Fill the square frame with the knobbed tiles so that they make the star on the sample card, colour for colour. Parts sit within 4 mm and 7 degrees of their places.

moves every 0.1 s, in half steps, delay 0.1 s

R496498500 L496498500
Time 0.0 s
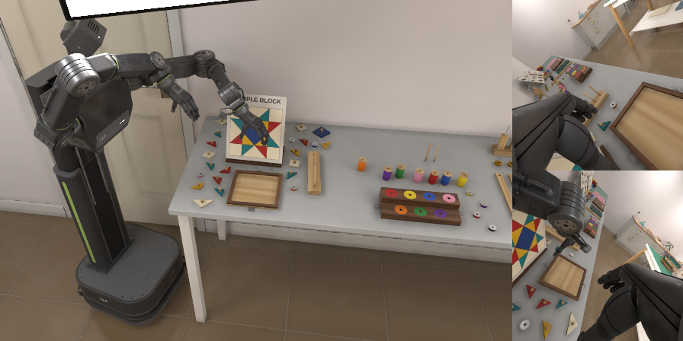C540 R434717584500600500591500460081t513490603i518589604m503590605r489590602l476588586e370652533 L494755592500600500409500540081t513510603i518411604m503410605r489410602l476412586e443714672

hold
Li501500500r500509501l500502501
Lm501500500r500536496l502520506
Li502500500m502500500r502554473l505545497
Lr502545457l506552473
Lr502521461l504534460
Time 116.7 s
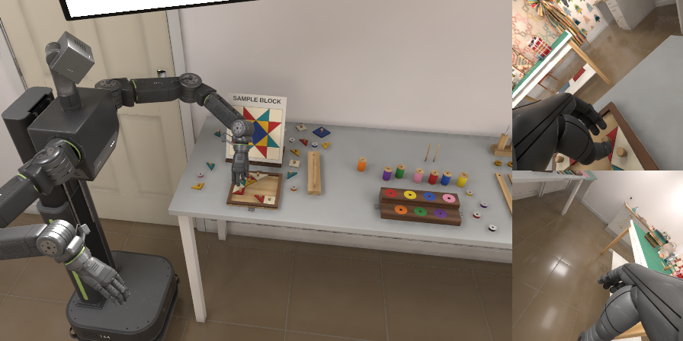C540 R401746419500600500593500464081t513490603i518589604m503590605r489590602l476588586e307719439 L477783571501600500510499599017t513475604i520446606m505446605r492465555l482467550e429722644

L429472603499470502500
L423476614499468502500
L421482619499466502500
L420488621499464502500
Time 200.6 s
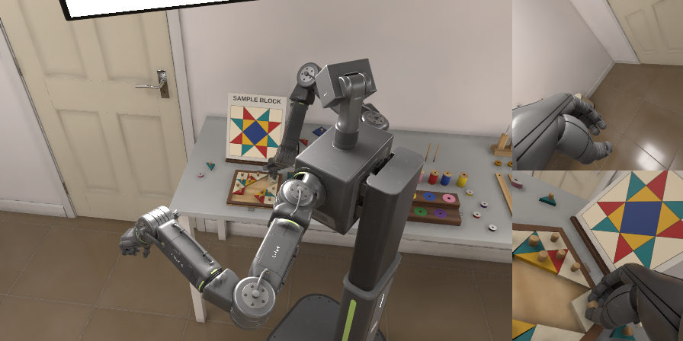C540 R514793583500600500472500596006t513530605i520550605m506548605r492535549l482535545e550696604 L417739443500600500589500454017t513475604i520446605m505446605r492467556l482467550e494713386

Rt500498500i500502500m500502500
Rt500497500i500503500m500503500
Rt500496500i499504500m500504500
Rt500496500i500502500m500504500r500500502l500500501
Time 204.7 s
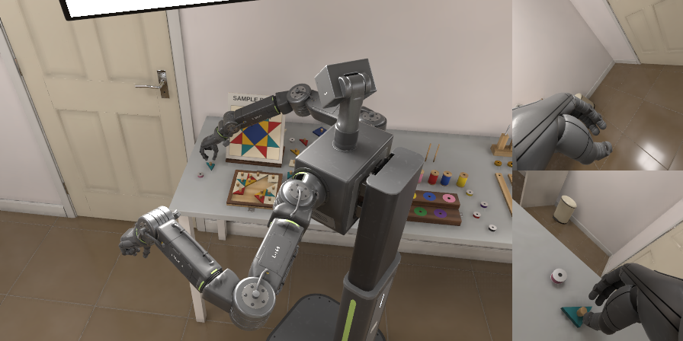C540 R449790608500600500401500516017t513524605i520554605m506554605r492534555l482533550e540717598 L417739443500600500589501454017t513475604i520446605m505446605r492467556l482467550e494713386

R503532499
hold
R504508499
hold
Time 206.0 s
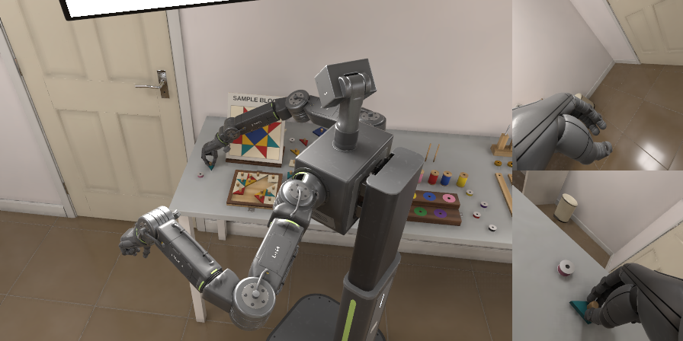C540 R449795608500600500401500516006t513530606i520548606m506548606r492534555l482533550e539720596 L417739443500600500589501454017t513475604i520446605m505446605r492467556l482467550e494713386

Rt501509496r500500497l500500498
Rt501510497i499495499m500495499
R503496499l500500498
R503494499m500495498r500500498l501500498
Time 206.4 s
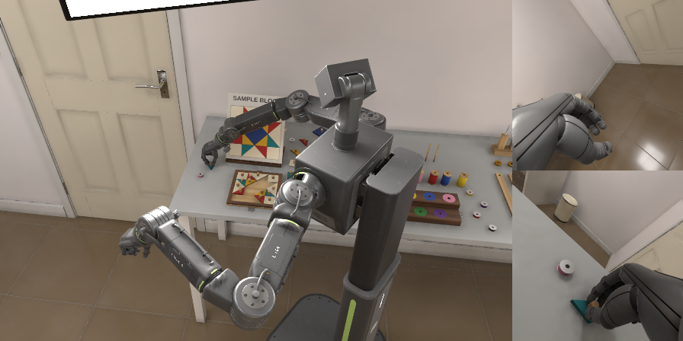C540 R449796608500600500401500516005t513531605i520548606m506548606r492534553l482533548e539720596 L417739443500600500589500454017t513475604i520446605m505446605r492467556l482467550e494713386

R503488499
R504482501r500500498l500500498
R504472499
R507462498
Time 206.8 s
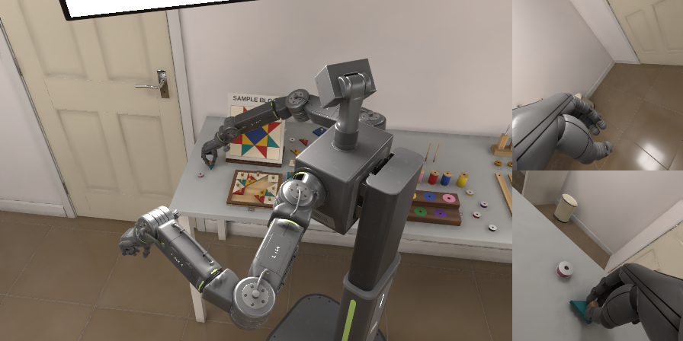C540 R449794608500600500401500516004t513531605i520548606m505547605r492534551l482533546e540718597 L417739443500600500589500454017t513475604i520446605m505446605r492467556l482467550e494713386

R515448494500508500500r499501498l500501499
R527438490500516500500
R544442481500528500500e531422527
R559450475500538500500e541434530
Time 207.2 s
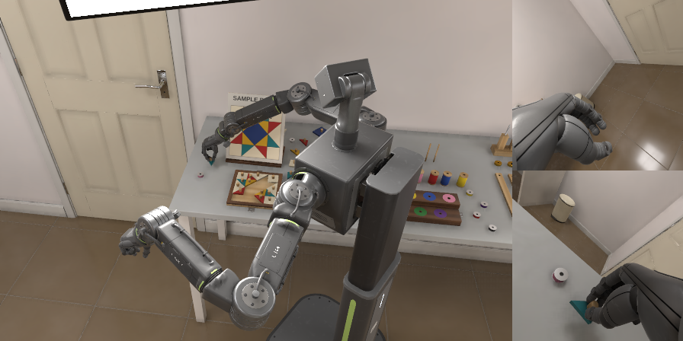C540 R451786607500600500402500521004t513531605i520548606m505547605r491535549l482534545e543708601 L417739443500600500589500454017t513475604i520446605m505446605r492467556l482467550e494713386

R567462469498546499500e542446526
R569472470499550502500e541462524
R569480470499550502500
R569484470499550502500
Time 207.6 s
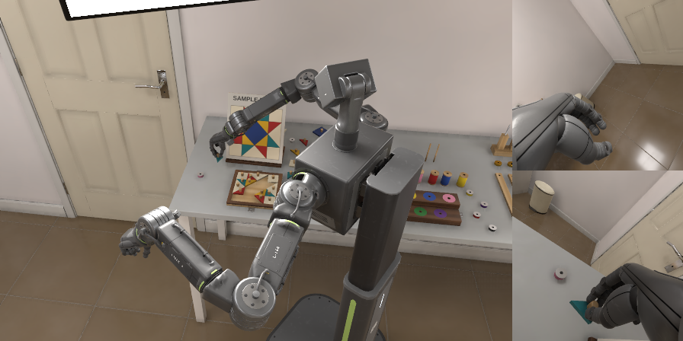C540 R461780603500600500410500544004t513531605i520548606m505547605r491535549l482534545e549701605 L417739443500600500589500454017t513475604i520446605m505446605r492467556l482467550e494713386

R571490469500550500500
R571492469500550500500
R571496469501550498500
R571498469499552497500
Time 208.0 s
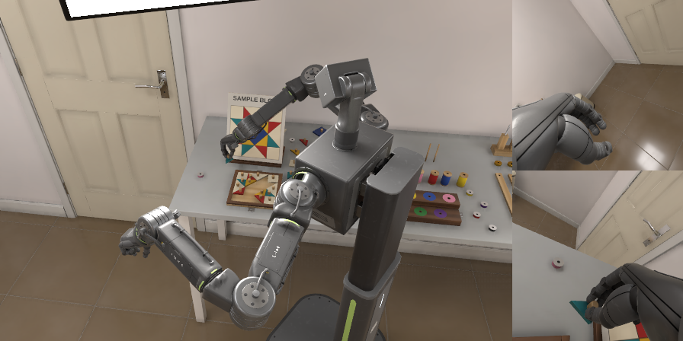C540 R472778598499600500426499567004t513531605i520548606m505547605r491535549l482534545e553700607 L417739443500600500589500454017t513475604i520446605m505446605r492467556l482467550e494713386

R571500469499552497500i498494498m500497499e495492496
R571502469498550499500e490486492
R571504469500550500500e485474489
R571508469501550498500e475468481
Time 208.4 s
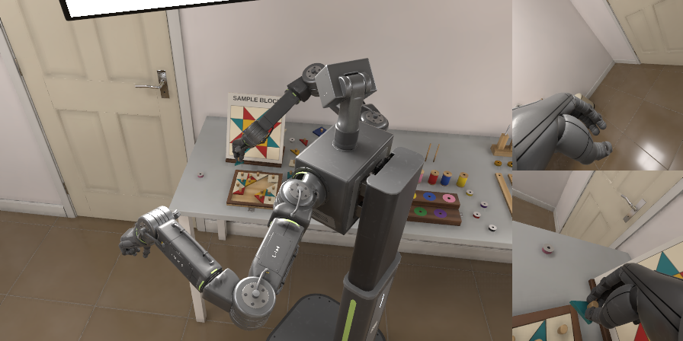C540 R484779592499600500450500587004t513531605i520548606m505548606r491535549l482534545e553698607 L417739443500600500589500454017t513475604i520446605m505446605r492467556l482467550e494713386

R571508469501550498500e466462474
R571510469501550498500e460462468
R573514469501550498500e462466469
R570518473501550498500e462474469
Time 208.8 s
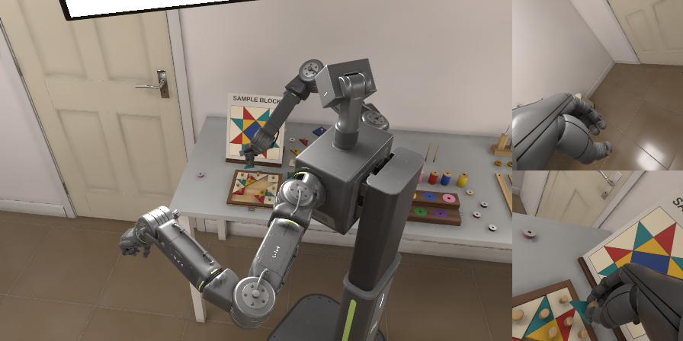C540 R494780587498600500473499596004t513531605i520548606m505548606r491535549l482534545e548691603 L417739443500600500589500454017t513475604i520446605m505446605r492467556l482467550e494713386

R563522476499544497500e464480469
R549526480499534497500e465488472
R534526486499522497500e470492475
R521524492501514498500e473498479
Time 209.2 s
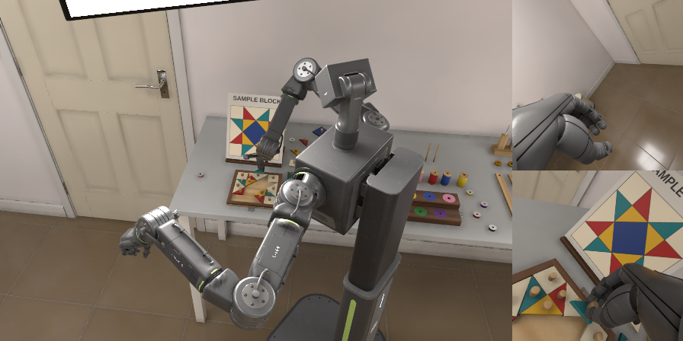C540 R503784583499600500495500600004t513531605i520548606m505548606r491535549l482534545e543689598 L417739443500600500589501454017t513475604i520446605m505446605r492467556l482467550e494713386

hold
hold
hold
hold
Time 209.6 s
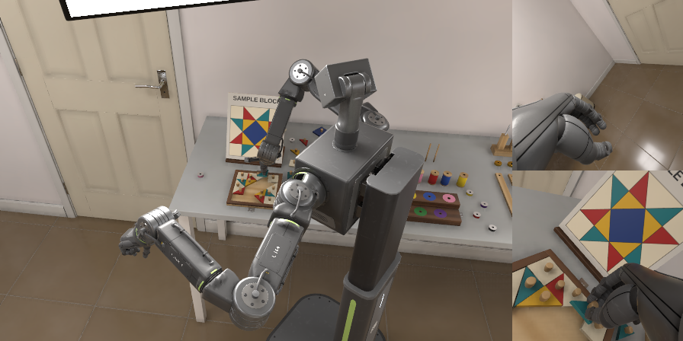C540 R505786583499600500500500600004t513531605i520548606m505548606r491535549l482534545e541689597 L417739443500600500589500454017t513475604i520446605m505446605r492467556l482467550e494713386

R501508498499496497500
R499514496499494497500
R499524496t500509497
R501528498
R503528499
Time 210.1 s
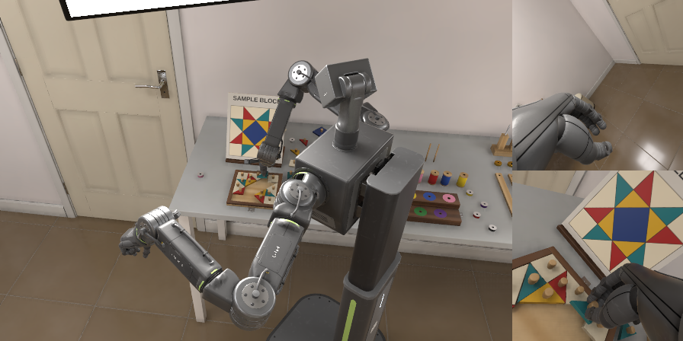C540 R504789582501600500497500600004t513531605i520548606m505548606r491535549l482534545e540691596 L417739443500600500589500454017t513475604i520446605m505446605r492467556l482467550e494713386

R502522501
R503516499
R504512501
R505508504
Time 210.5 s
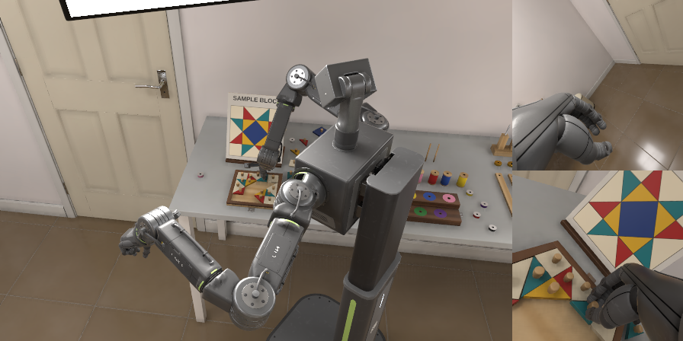C540 R504792582501600500497500600004t512531605i520548606m505548606r491535549l482534545e539694596 L417739443500600500589500454017t513475604i520446605m505446605r492467556l482467550e494713386

hold
R507502504
R507502504
hold
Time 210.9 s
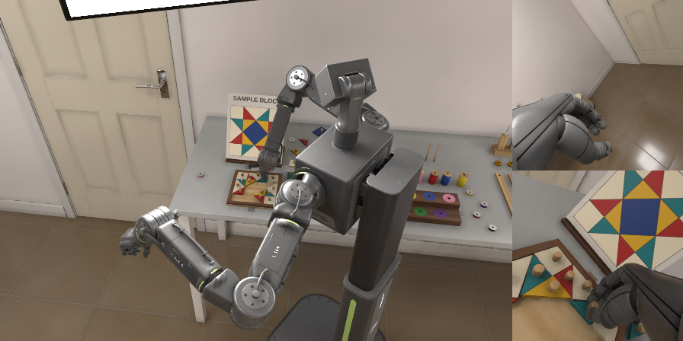C540 R505793583501600500497500600004t512531605i520548606m505548606r491535549l482534545e539694596 L417739443500600500589500454017t513475604i520446605m505446605r492467556l482467550e494713386

hold
hold
Rt500506498i499496498
Rt500502500i500499500m500499500
Rt500499500i500501500m500501500
